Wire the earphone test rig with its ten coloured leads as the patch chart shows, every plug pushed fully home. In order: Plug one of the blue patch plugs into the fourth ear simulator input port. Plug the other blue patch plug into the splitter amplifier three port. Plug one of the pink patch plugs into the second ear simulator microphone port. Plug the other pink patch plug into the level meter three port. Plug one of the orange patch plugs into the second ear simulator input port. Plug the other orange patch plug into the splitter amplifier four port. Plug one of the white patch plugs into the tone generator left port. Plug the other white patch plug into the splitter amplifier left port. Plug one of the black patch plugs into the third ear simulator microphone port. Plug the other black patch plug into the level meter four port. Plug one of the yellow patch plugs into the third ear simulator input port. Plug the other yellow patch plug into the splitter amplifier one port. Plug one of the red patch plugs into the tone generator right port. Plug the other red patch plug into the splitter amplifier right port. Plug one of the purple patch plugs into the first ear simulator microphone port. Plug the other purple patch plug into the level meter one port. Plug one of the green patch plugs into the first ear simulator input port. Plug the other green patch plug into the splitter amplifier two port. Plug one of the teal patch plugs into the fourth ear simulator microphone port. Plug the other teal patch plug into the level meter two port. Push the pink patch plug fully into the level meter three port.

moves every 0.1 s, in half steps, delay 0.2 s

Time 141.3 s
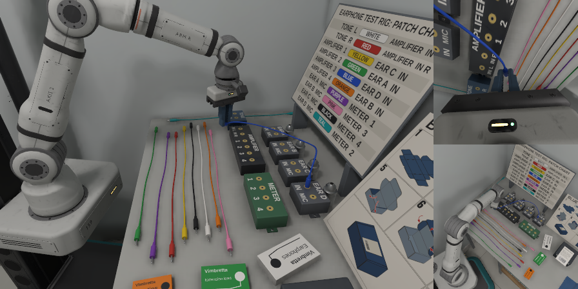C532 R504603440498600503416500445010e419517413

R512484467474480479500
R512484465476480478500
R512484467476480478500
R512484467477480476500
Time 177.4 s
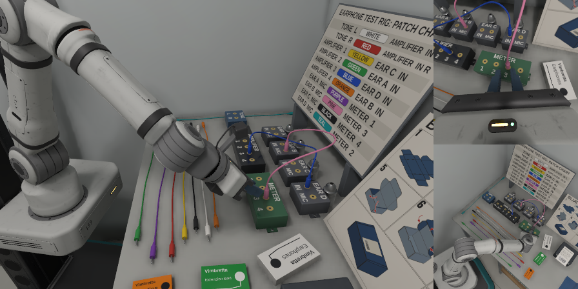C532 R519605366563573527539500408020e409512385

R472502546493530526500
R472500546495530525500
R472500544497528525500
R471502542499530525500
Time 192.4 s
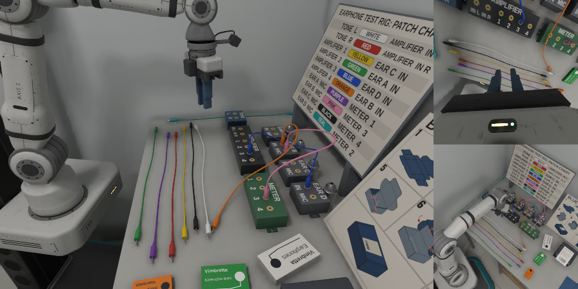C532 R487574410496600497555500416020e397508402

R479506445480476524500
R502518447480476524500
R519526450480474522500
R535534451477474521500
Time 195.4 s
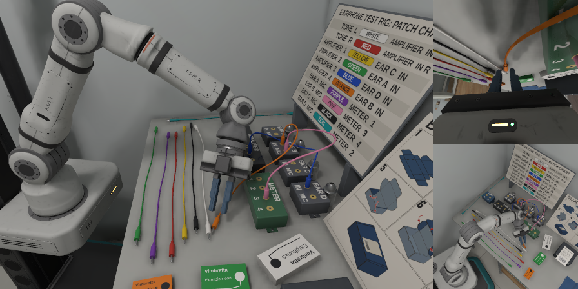C532 R498618356479577439595500468017e432523396

R497510496
hold
R500506498
R500506498500500500483
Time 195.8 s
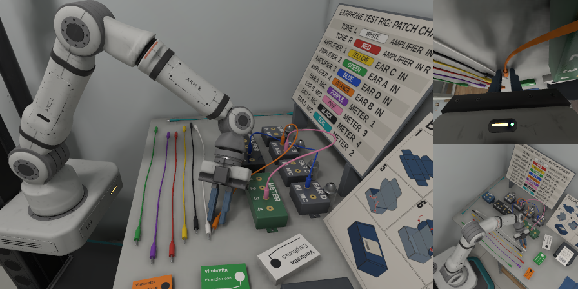C532 R498621355480577439595500468017e432523395

hold
hold
hold
hold
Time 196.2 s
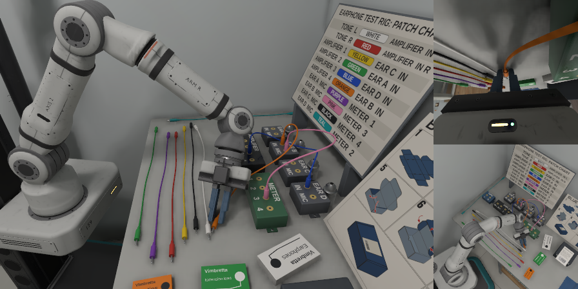C532 R498621355480576439595499468011e432523396

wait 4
R501484504506502499500
R504464509513506495500
R503448514521510492500
R503450518528514489500
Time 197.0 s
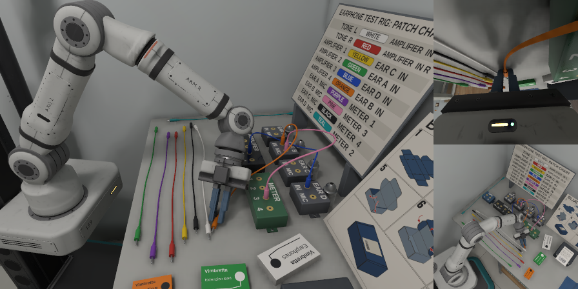C532 R498619355480578441594500467010e430522395

R501456524532516486500
R496464531532516486500
R493470540532516484500
R492474544532516484500
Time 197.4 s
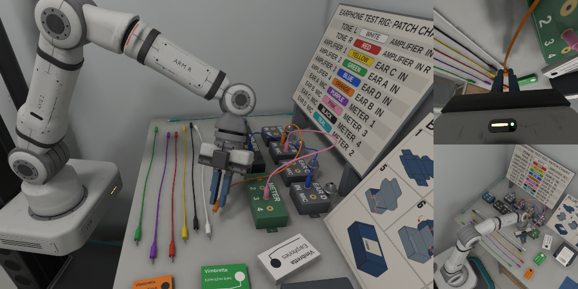C532 R498609360482590461590499457010e423518393

R492478546531516482500
R493482548531516482500
R499482547531516480500
R505482546530516478500
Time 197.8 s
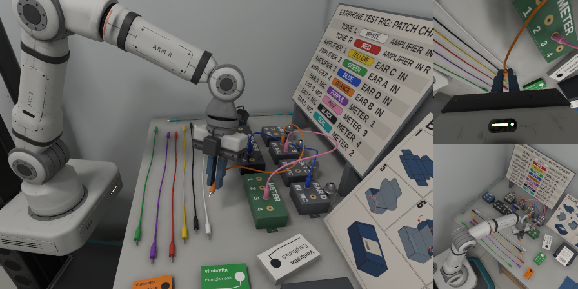C532 R497604368489598481585499448010e416515393

R510484545528516478500
R514484542528516478500
R520484543528516476500
R524486542526516477500
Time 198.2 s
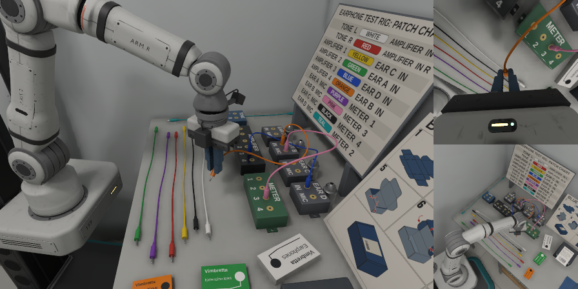C532 R498600379506600506577500437010e407511393

R528486542526516475500
R532486539525516473500
R534484538523516473500
R534486538523514473500
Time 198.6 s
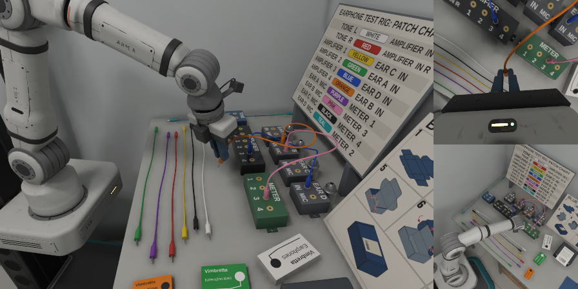C532 R504597388525594524569500427010e402510394

R536488540523514471500
R536488538523516469500
R533494536521516470500
R533504533519514472500
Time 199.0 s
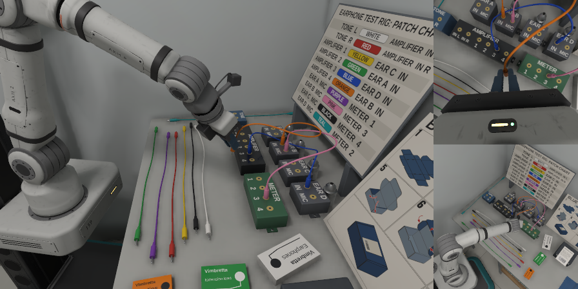C532 R510594396544583534561500421010e400509394

R533522526514512477500
R534536520509508484500
R530538517504504491500
R525532514
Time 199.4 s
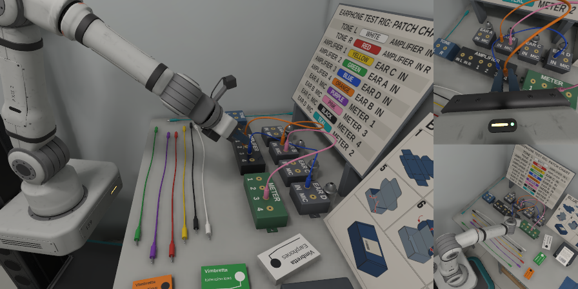C532 R517596402563568538552500415010e401509395

R514518510
hold
hold
hold
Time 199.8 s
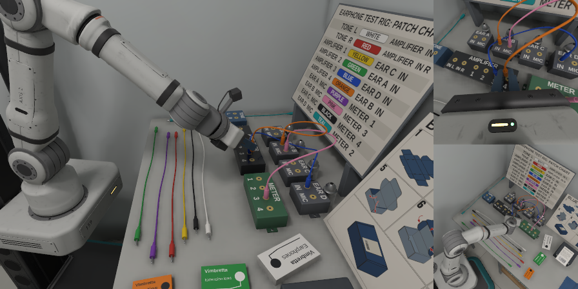C532 R523603405566565538550500414010e408511395

hold
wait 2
R497506496
R497512493
R499514492
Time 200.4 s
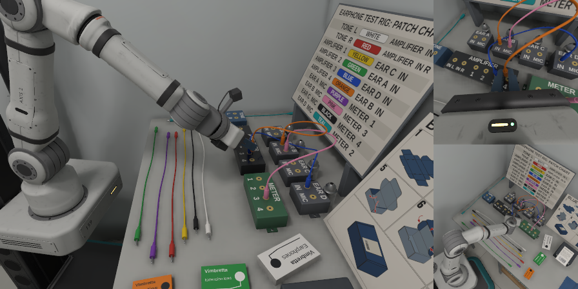C532 R522603405566565538550499414010e408511395

R500514498
R500514500
R500514500
hold
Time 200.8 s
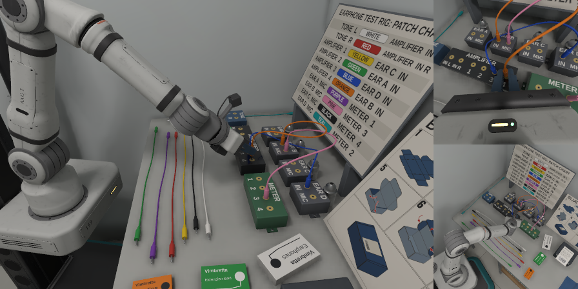C532 R522606404566565538550500414010e410512394

R498506500
hold
R498504500500500502500
hold
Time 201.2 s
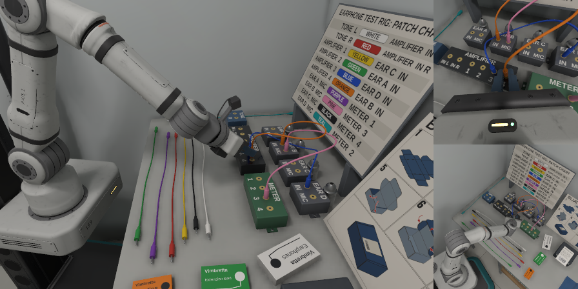C532 R522607404566564538550499414010e410512394

R498510500
R498516502
R498522502
R498524502
R500528502
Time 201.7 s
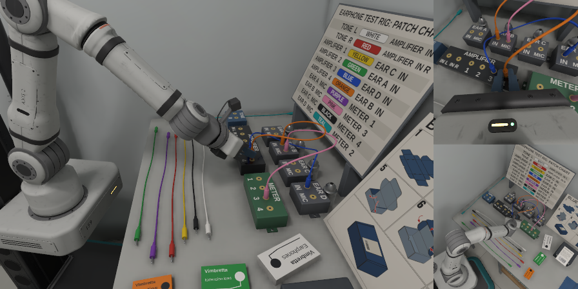C532 R522608404567564538550499413010e411512394

R498532502
R498524502
hold
hold
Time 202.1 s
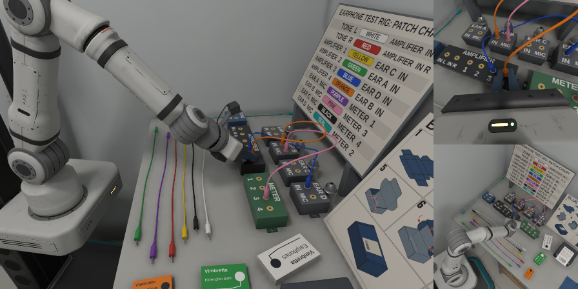C532 R522610404567563538550499413011e412513393

hold
R498510500
R498504500
R498502500
R498502500498500502510
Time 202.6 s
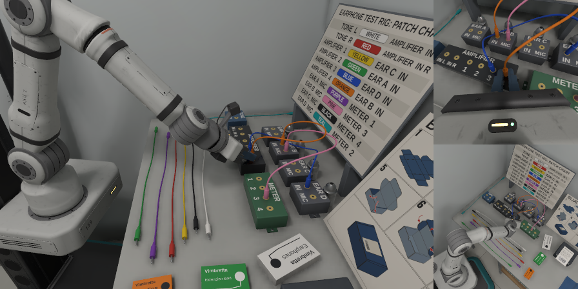C532 R522610404567564539550500413010e412513393

hold
hold
hold
hold
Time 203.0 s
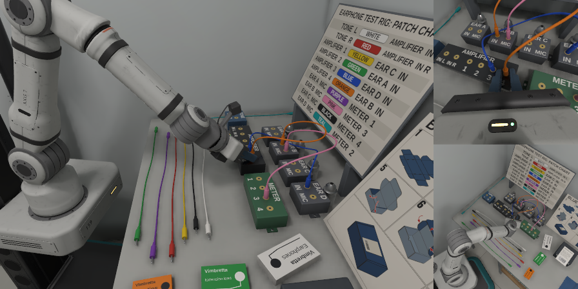C532 R522610404566565538550500413020e412513393

hold
R484484493498502502500
R469472486497508507500
R465474488494516513500
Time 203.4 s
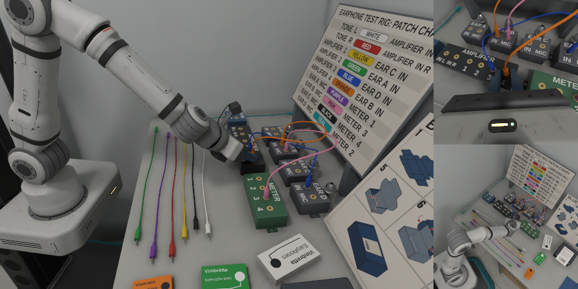C532 R521609404566566537550500413020e410512394

R473484497491522518500
R480492504493522518500
R485496507494518513500
R489500506494516513500
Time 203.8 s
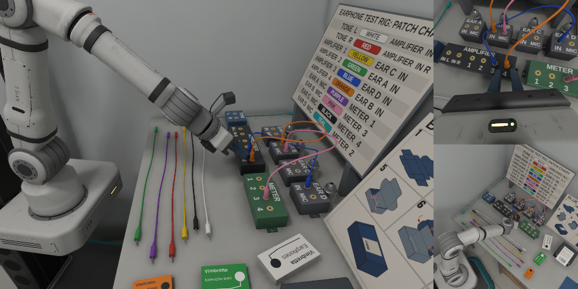C532 R515605402563573527539500408020e403510396

R487498508496514513500
R485498509496514513500
R486502511496516513500
R488502510498516513500
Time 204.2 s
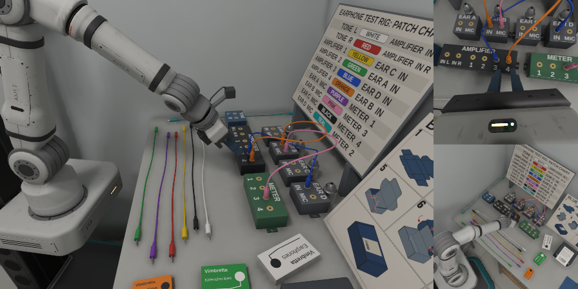C532 R512605404558580516527500404020e399508399

R485500509498516513500
R480500514497520519500
R477500519496526523500
R475500519497530525500
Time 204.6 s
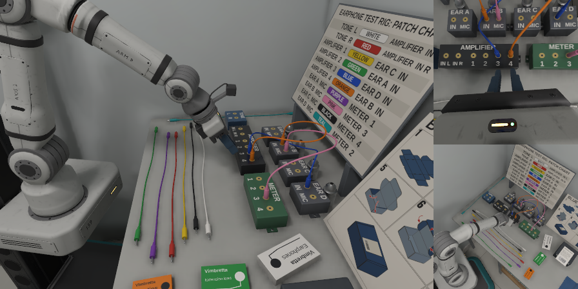C532 R509605407550586508515500401020e398508400

R473502519499530525500
R473502521501530524500
R473502521502530524500
R473500521505530526500
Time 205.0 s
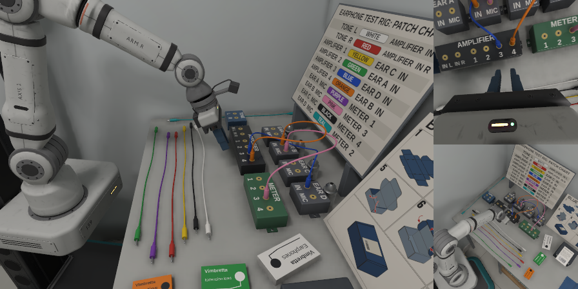C532 R503605412534594497493500400020e400509403

R476500523507528525500
R478502522507528525500
R478502522509528525500
R476500525510528522500
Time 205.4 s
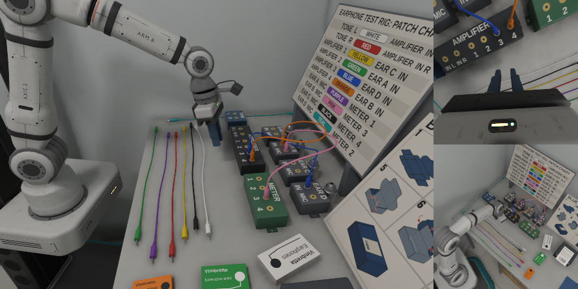C532 R498605416518598495474500403020e403510404

R478500524510528522500
R480500526510528522500
R480502526512530522500
R480502526514530522500
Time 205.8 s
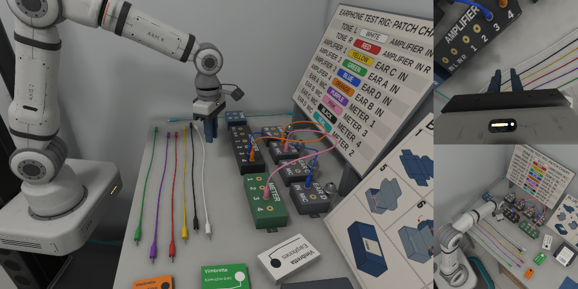C532 R493605422498600501452500412020e409512405

R482500526516528521500
R485500527516528519500
R485500529517528517500
R485502529519528517500
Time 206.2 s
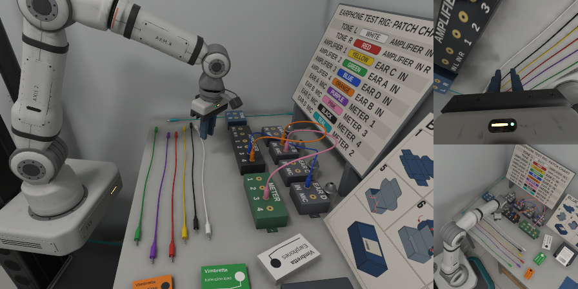C532 R490606427485598512436500423020e412513405

R487502529519528517500
R487502529519528517500
R487500531521528514500
R489500530523530512500
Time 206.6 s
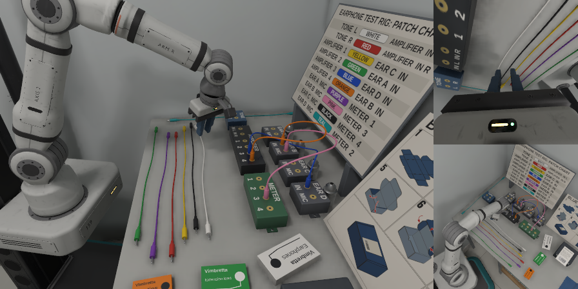C532 R486606434477592532419500441020e415514404

R489500530523530512500
R492500532523528512500
R494500532524528510500
R494502534524528508500
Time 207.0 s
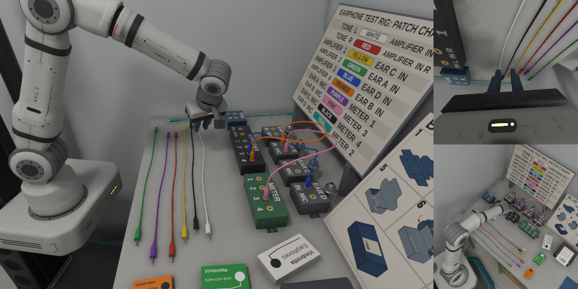C532 R484606440477584549409500458020e415514403

R492500534523528506500
R494500532523528506500
R493500528523526504500
R496500523519520503500
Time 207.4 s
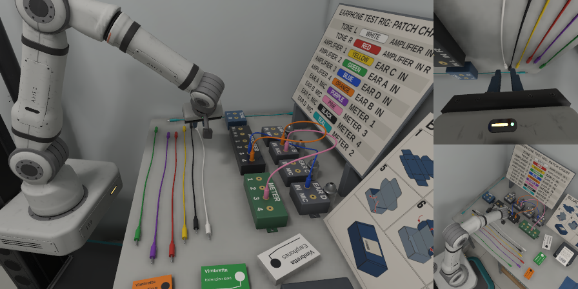C532 R483606447485573567402500478020e413513402

R499500514512512500500
R499500506506506499500
hold
hold
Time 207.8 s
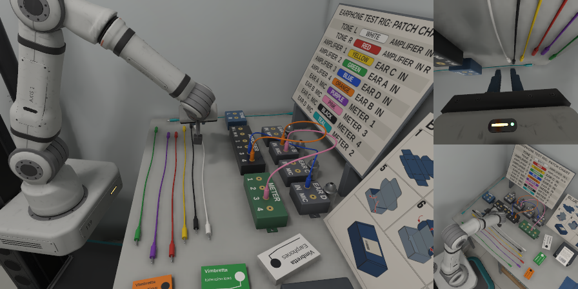C532 R482606451493564576400501491020e411512402

hold
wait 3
R500506508500492502497
R497512519500484502500
R497520529500476500500
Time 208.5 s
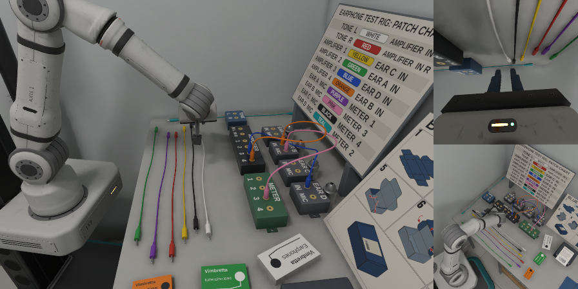C532 R482606451494564576400501491020e411512402

R494524536500472498500
R492534544500476500500
R489540549500484500500
R488536545500492500500
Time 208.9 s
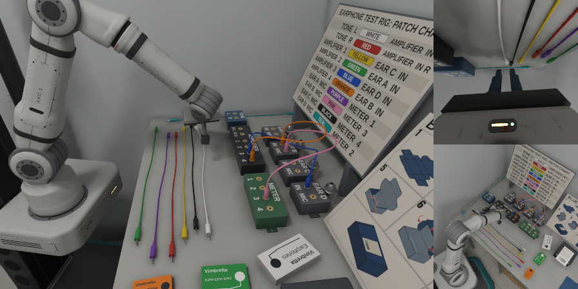C532 R481610457481564574403501475017e419515404

R488532535
R492526522
R496520511
R499512504
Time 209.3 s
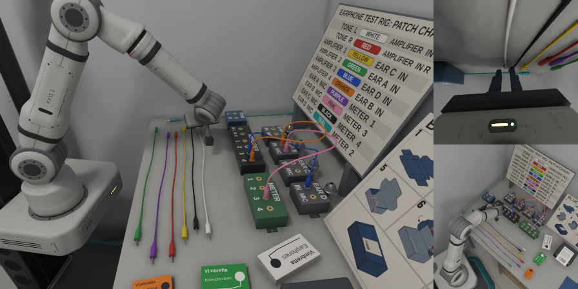C532 R479618466475564572405500468017e424519409

hold
hold
R500506500500500500483
hold
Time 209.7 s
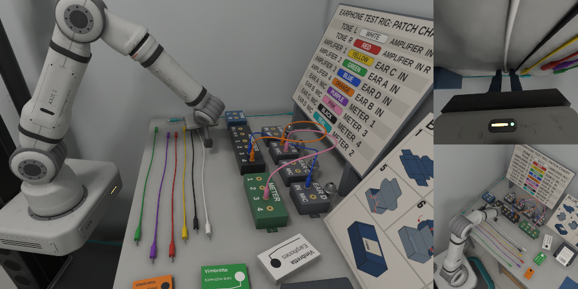C532 R478621467475564573405500468017e426520410

hold
hold
R500506500498500498500
hold
hold
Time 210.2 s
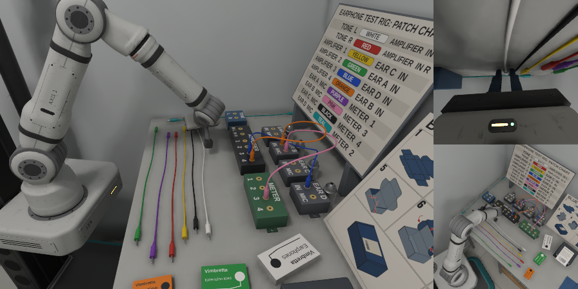C532 R478621467475564573405500468017e426520410

hold
hold
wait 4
R507490503493496497500
R511474504489492494500
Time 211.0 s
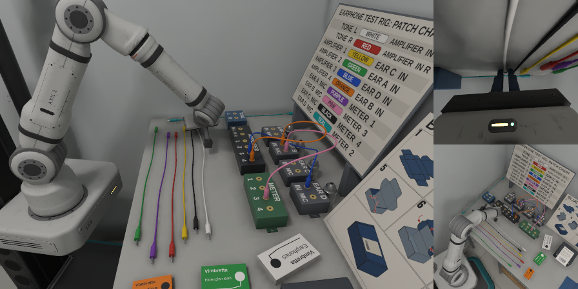C532 R478621467475564573405500467010e426520410

R509462504482486493500
R509462502478480490500
R509466504475476488500
R509468504475476488500
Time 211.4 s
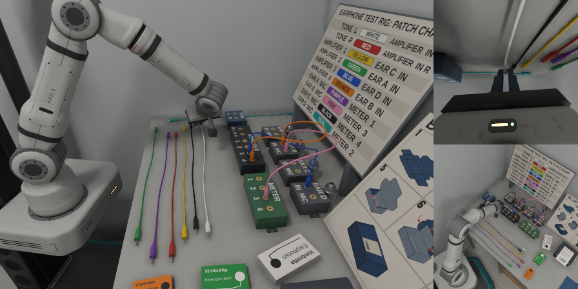C532 R480615468472572564408500460010e423518411

R509472504475476486500
R511474504477476484500
R513472506477476484500
R515472505479476484500
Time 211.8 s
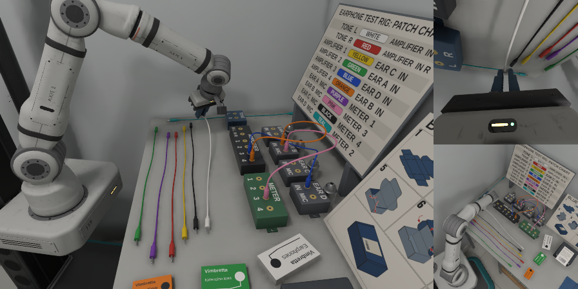C532 R482608469471586542419500442010e420517416

R514474508478476482500
R515474505480476479500
R516474507480476479500
R516474507482476479500
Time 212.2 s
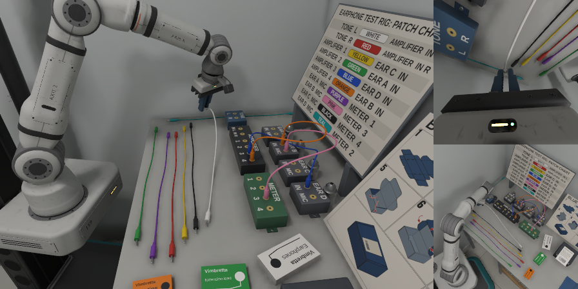C532 R485602471477595522431501428010e418517419

R516476507482476479500
R518476507483476477500
R520478508485476476500
R518478509485476476500
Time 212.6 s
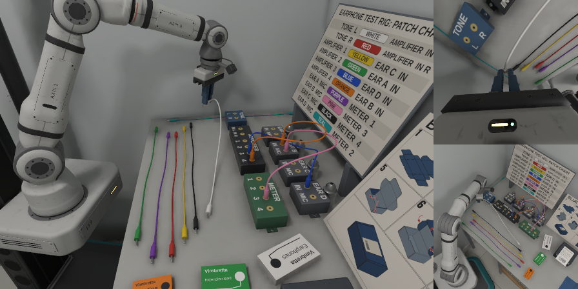C532 R488597472488599508443500418010e416517422

R518480507485476476500
R520482508487476474500
R522486510489476474500
R522490510491476473500
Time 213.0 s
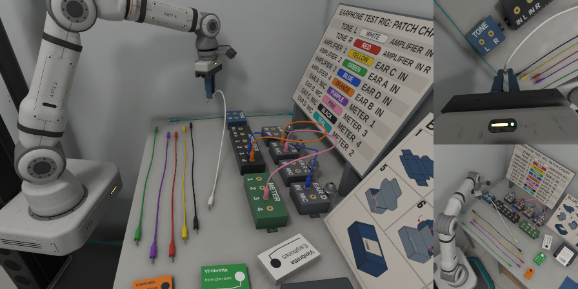C532 R493593474506600497459500409010e413516424

R522494510493476473500
R524496510493476473500
R527502511493476473500
R529506511494476471500
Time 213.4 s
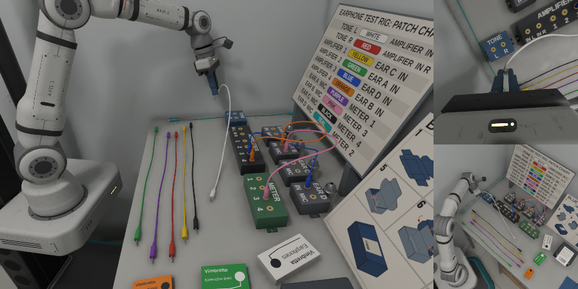C532 R497591476527596494476500403010e409515425

R526508509496476470500
R526508509499476472500
R526512507499476472500
R523518506499478474500
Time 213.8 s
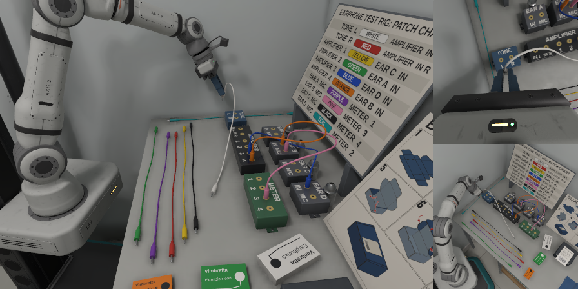C532 R504593479550587498496500400010e406513424

R525526505500482480500
R531534504501488486500
R531536502
R525530501502498498500
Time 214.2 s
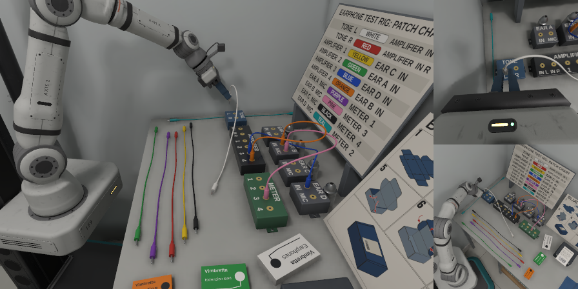C532 R510598480562578506510500400010e407514424

R514516501
hold
R500498500
hold
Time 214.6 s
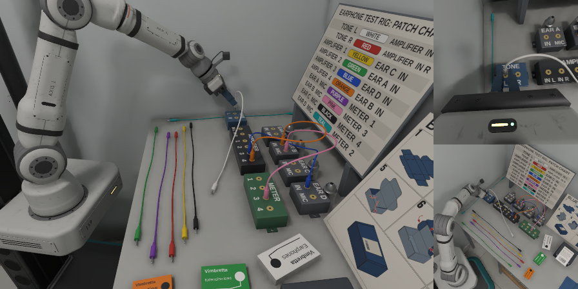C532 R513603480563577507511500401010e410515425

hold
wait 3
R501508504
R499518506
R499520504
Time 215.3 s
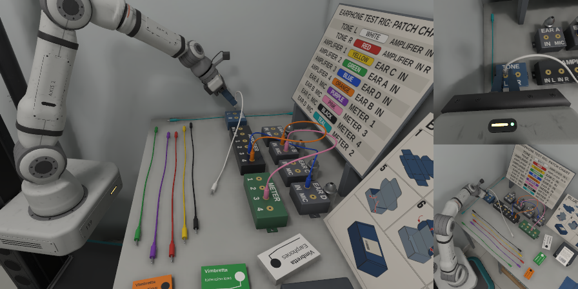C532 R513602480563577507511500401010e410515426

R498514500
R500514500
R500516500
R500510500
